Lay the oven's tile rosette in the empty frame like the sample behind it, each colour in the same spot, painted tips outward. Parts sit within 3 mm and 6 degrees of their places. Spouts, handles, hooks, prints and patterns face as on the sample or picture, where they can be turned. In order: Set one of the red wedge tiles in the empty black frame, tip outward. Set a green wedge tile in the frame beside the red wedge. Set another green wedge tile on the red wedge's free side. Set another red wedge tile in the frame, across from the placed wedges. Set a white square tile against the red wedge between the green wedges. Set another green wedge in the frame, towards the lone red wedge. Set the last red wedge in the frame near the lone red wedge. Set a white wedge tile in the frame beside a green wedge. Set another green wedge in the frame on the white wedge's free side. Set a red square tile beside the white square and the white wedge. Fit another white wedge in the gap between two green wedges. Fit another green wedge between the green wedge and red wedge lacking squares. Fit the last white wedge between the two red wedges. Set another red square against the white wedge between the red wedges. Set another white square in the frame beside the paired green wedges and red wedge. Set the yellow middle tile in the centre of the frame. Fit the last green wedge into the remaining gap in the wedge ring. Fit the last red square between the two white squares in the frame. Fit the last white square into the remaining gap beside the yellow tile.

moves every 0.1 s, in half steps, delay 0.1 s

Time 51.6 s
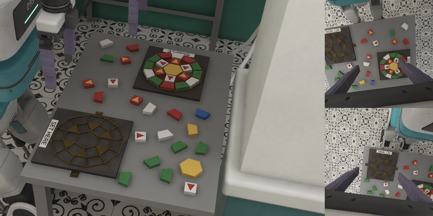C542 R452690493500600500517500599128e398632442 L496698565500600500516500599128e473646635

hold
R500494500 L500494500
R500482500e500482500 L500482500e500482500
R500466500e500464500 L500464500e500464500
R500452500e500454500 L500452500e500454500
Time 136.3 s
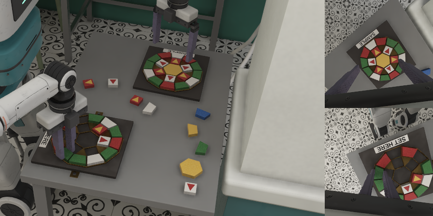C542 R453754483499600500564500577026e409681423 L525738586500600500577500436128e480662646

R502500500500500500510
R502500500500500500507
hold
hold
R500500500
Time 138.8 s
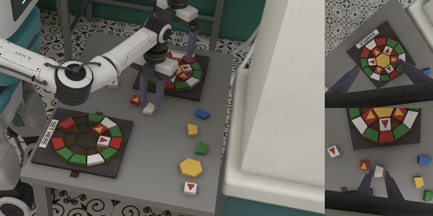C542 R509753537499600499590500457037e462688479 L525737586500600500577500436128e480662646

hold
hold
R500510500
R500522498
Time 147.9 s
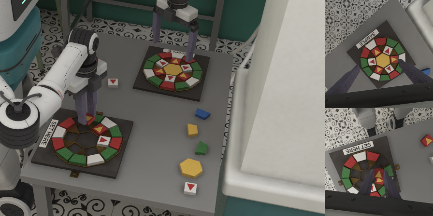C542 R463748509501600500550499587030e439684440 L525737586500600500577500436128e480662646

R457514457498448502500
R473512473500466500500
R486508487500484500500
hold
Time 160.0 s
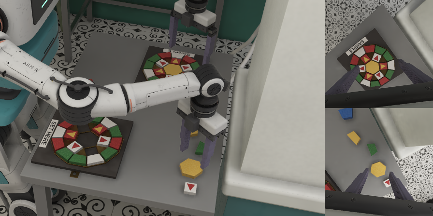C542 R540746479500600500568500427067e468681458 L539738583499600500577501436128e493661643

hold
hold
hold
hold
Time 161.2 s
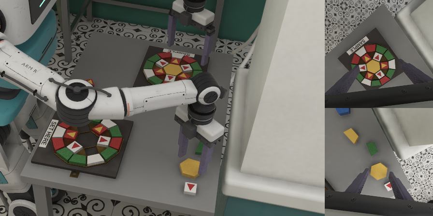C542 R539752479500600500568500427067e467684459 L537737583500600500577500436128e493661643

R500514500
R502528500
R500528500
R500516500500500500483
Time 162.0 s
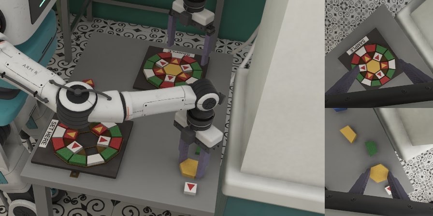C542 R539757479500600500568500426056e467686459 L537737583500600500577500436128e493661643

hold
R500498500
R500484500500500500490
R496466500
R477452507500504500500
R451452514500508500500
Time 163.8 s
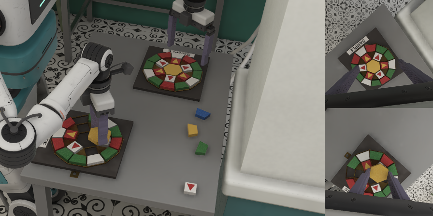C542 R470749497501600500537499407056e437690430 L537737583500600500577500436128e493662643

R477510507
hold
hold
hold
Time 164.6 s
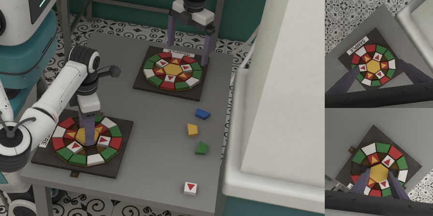C542 R466753499500600500535500406056e436692430 L537737583500600500577500436128e493661643

R500510500
hold
hold
R500500500
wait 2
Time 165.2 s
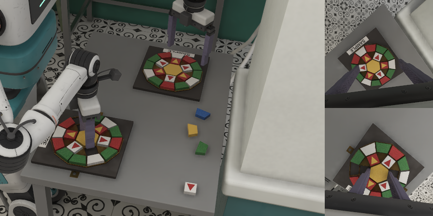C542 R466755499500600500535500406056e436693430 L537737583500600500577500436128e493661643

hold
R500500500500500500510
R500500500500500500507
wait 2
R500496500
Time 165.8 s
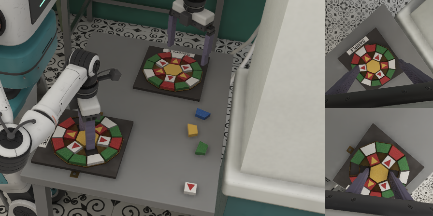C542 R466755499500600500535500406063e436693430 L537737583500600500577500436128e493661643

R500486500
R510474499500496500500
R532464498500490500500
R564466501500480500474
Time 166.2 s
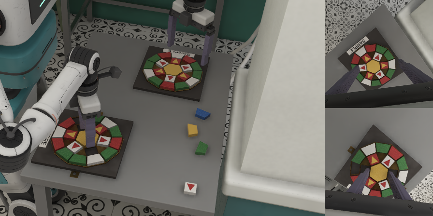C542 R467752499500600500536500407063e436692430 L537737583500600500577500436128e493661643

R601480500498468500500
R625494499498462500500
R635500498500458500500
R639502498500456498500
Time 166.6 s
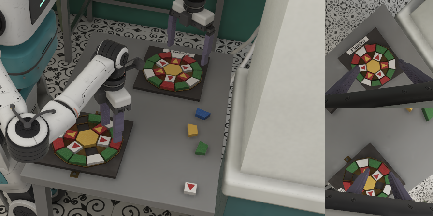C542 R490747499499600500558500418056e450689439 L537737583500600500577500436128e493661643

R639502498500456496500
R637502500500458496500
R633502499500460496500
R627504497500462498500
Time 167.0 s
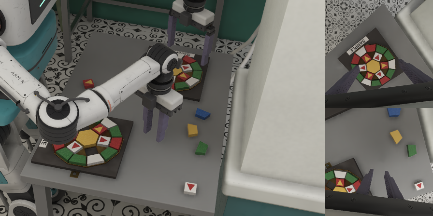C542 R516747499499600500579501438037e460687449 L537737583500600500577500436128e493661643

R613512499500466498500
R598518499500470496500
R576524499499476494500
R554526498498482496500
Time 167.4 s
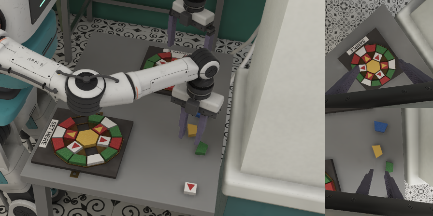C542 R542750499498600501593502462037e473682473 L537737583500600500577500436128e493661643

R532520496498490496500
R514508498
hold
hold
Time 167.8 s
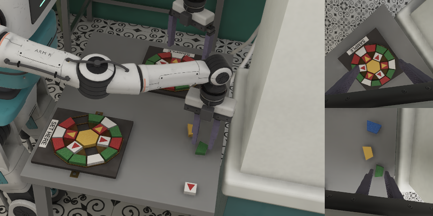C542 R548753498500600500595500468037e475682480 L537737583500600500577500436128e493661643

R500514500
R500524500
R500524500
R502516500500500500484
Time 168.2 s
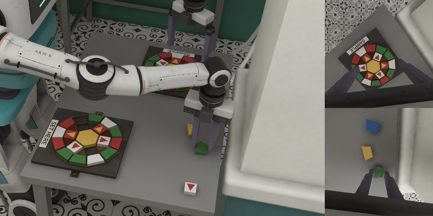C542 R548755498500600500595500468037e475683480 L537737583500600500577500436128e493661643

R500510500
hold
R500500500
hold
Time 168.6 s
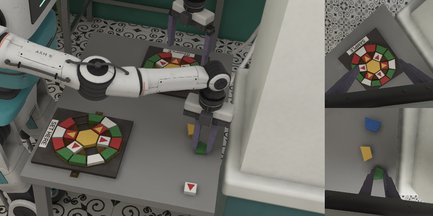C542 R548758498500600500595500468027e475684481 L537737583500600500577500436128e493661643

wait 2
R500500500500500500490
R500496500
R500482500
R496466500500502500500
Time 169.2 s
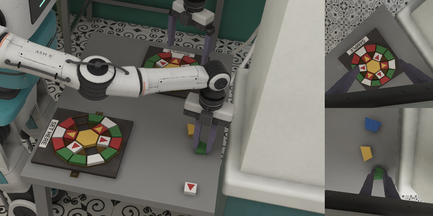C542 R548756498500600500595500468026e475683480 L537737583500600500577500436128e493661643

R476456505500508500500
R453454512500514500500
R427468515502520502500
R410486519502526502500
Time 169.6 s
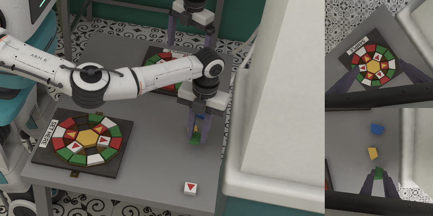C542 R539748500501600500591499459026e471682467 L537737583500600500577500436128e493661643

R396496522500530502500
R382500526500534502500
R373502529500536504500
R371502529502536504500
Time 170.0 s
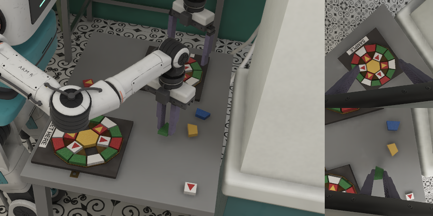C542 R514747506501600499579499438026e462686452 L537737583500600500577500436128e493662643

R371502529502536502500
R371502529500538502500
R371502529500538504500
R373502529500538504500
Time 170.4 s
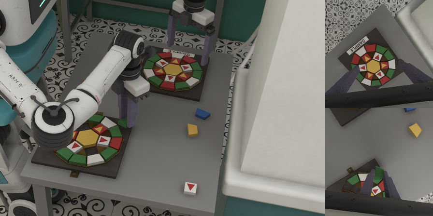C542 R490747511502600500562499421026e456690445 L537737583500600500577500436128e493662643

R380506526500534504500
R392510525500530502500e496504496
R412514520500526502500e500500498
R437514513500518504500e500506504
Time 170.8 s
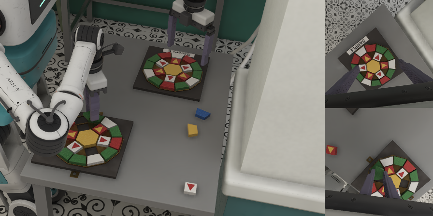C542 R464749517501600499539499408026e453693443 L537737583500600500577500436128e493661643

R465512508500510504500
R486506504
R496502502
hold
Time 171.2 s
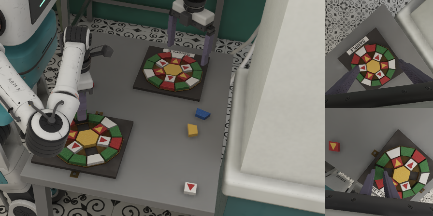C542 R459750518500600500535500406026e453694444 L537737583500600500577500436128e493661643

hold
R502510500
R502522500
R500522500
R500518500
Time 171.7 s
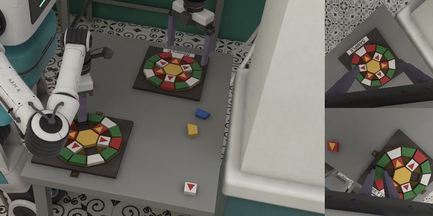C542 R459753518499600500535500406026e452696444 L537737583500600500577500436128e493661643

hold
hold
hold
R500500500500500498510
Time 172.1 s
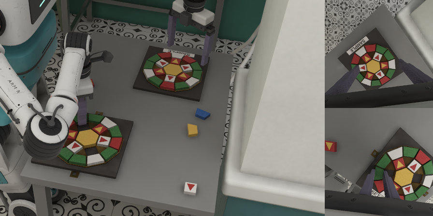C542 R459755518500600500535500406026e452696444 L537737583500600500577500436128e493661643

R500500500500500498507
hold
hold
hold
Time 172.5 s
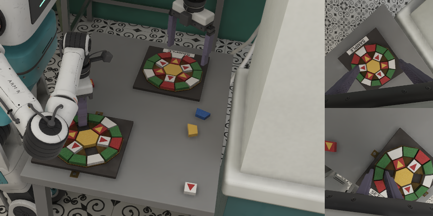C542 R459755518500600499535499406033e452696444 L537737583500600500577500436128e493661643

hold
R500494500
R500482500
R502470514
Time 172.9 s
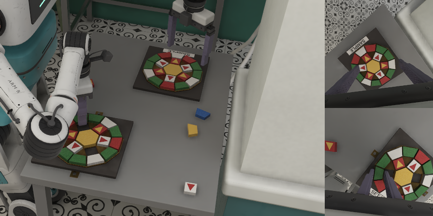C542 R459754518500600500535499406033e452696444 L537737583500600500577500436128e493661643

R500462534e542472531
R501468562500502502508e561466557
R501484591e571478588
R501498609e571478608
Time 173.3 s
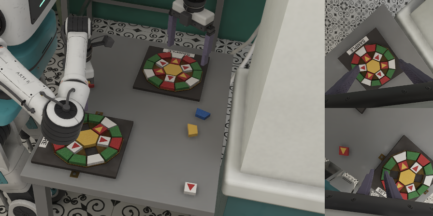C542 R459747528500600500534500406033e460691451 L537737583500600500577500436128e493661643

R501504615e558488618
R501508609e539502612
R499516599e524510598
R501522578
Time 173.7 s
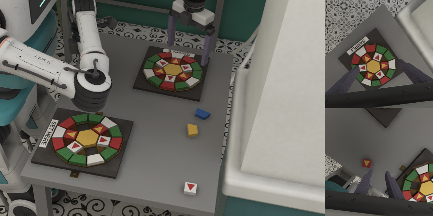C542 R459749551499600499534499406041e473689476 L537737583500600500577500436128e493661643

R500524554
R500520530
R501510512
hold
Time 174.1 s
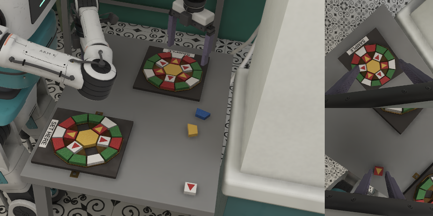C542 R459753562500600499534499406041e474691489 L537737583500600500577500436128e493661643

hold
hold
R500512500
R500522500
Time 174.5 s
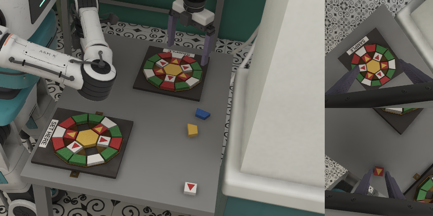C542 R459753562500600500534500406041e474691489 L537737583500600500577500436128e493661643

R500522500
R500516500500500500483
hold
hold
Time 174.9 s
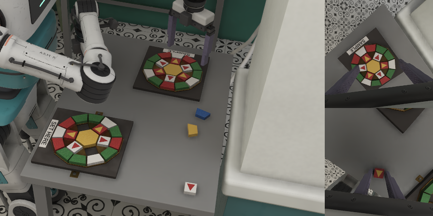C542 R459758562500600500534500406035e474693488 L537737583500600500577500436128e493661643

R500500500
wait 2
R500498500
R500484500500500500490
R502466496500498498500
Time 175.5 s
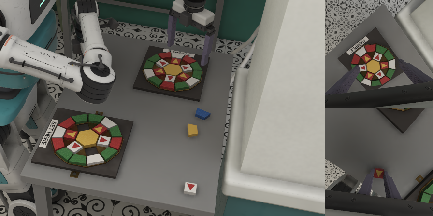C542 R459756562500600500534500406030e474693488 L537737583500600500577500436128e493661643

R503454477500486500500
R508454451500470500500
R513468418500450500500
R515486391500434500500
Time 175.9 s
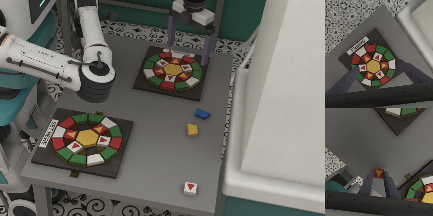C542 R461747551501600500554500416030e474687478 L537737583500600500577500436128e493661643

R516496379500428500500
R518500375498424500500
R518502375498422500500
R518502375498422500500
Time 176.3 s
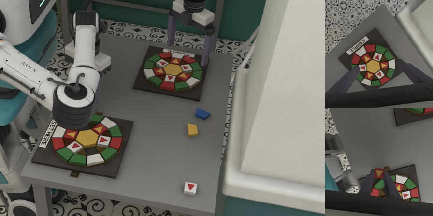C542 R464747528501600501587500451030e466683456 L537737583500600500577500436128e493661643

R520502375498424500500
R520502377498424500500
R515506387498430500500
R513510402498440498500
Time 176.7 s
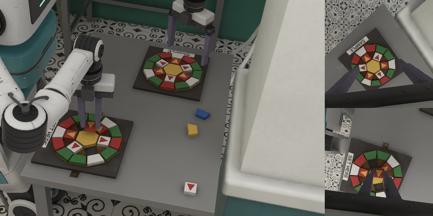C542 R468747502500600501600500506030e445679433 L537737583500600500577500436128e493661643

R510514428498456498500
R507514453498470500500
R505510477
R503502494498496500500
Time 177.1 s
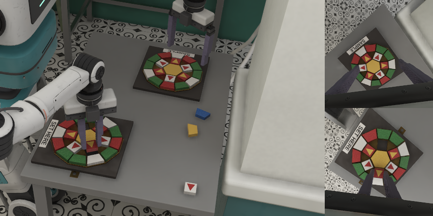C542 R470750488500600501594500534030e430677424 L537737583500600500577500436128e493661643

R500500500
hold
R500502500
R502510498
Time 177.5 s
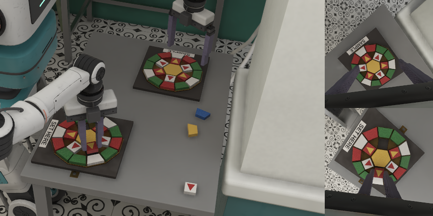C542 R470751487500600500594500535030e430677424 L537737583500600500577500436128e493661643

R502520496
R500522498
R500518500
R502512498
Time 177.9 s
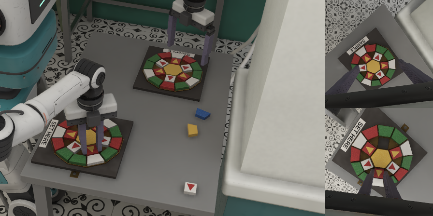C542 R470754487500600500594500535030e430679424 L537737583500600500577500436128e493661643

R502508498500500500500
hold
hold
R500500500
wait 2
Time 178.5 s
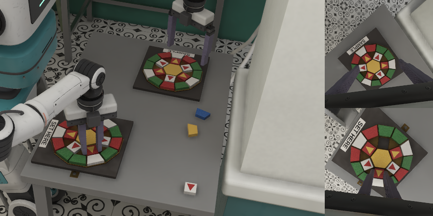C542 R470754487500600500594500535030e430679424 L537737583500600500577500436128e493661643

hold
R500500500500500500510
R500500500500500500505
hold
hold
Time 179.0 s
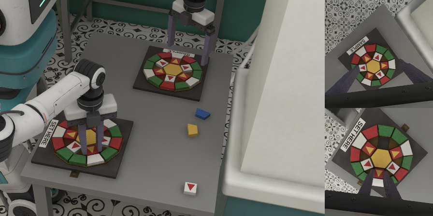C542 R470754487500600500594500535030e430679424 L537737583500600500577500436128e493661643

hold
hold
hold
R502494498
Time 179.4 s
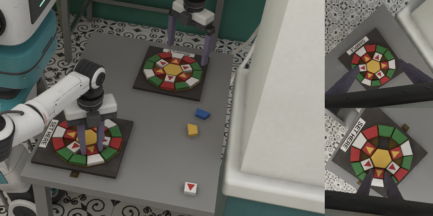C542 R470754487500600500594500535035e430679424 L537737583500600500577500436128e493661643

R504484498
R519472492500504500500
R539464485500508500506
R568472476500514500500
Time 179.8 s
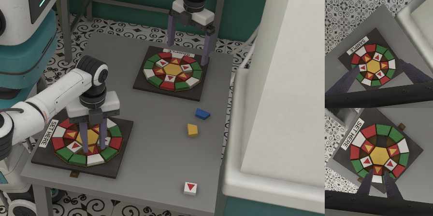C542 R473750486500600500594500533035e430677424 L537737583500600500577500436128e493661643

R595488467500520500500
R608500459500522500500
R614502456500522500500
R614500456500524498500
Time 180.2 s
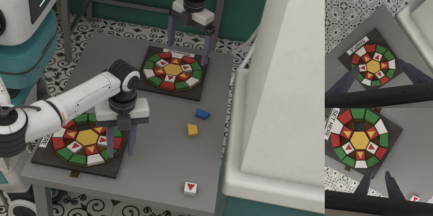C542 R494747478499600500598501519041e437677427 L537737583500600500577500436128e493661643

R616500458498524498500e557494538
R616502458498524498500
R616504456498524498500
R606512459500522496500
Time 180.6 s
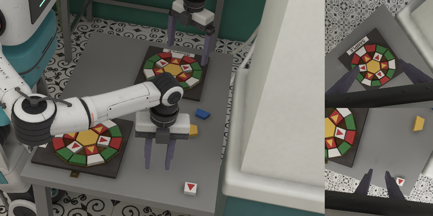C542 R521747468498600501600502498041e453677439 L537737583500600500577500436128e493661643

R593518465500518496500
R569524474498514498500
R548526482498510498500
R527520489
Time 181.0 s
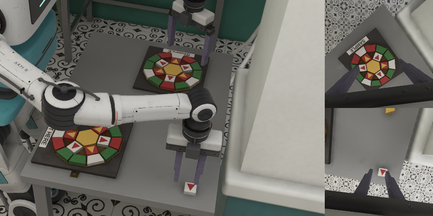C542 R537752462499600501599501487041e463678451 L537737583500600500577500436128e493661643

hold
hold
hold
R502512500
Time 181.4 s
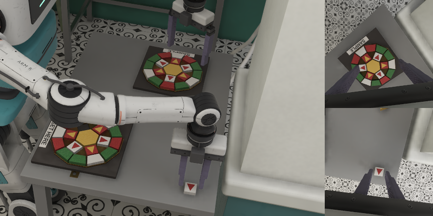C542 R538753462500600500599500487041e464679452 L537737583500600500577500436128e493661643

R502524500
R500524502
R500516502500502498483
R500508500
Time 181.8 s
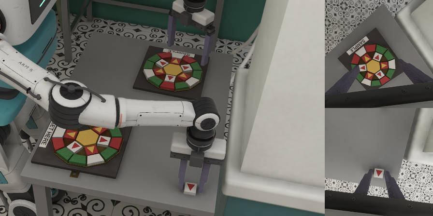C542 R538757462500600500599500487041e464681453 L537737583500600500577500436128e493661643

R500504498500500500500
R500500500
hold
hold
R500500500500500500490
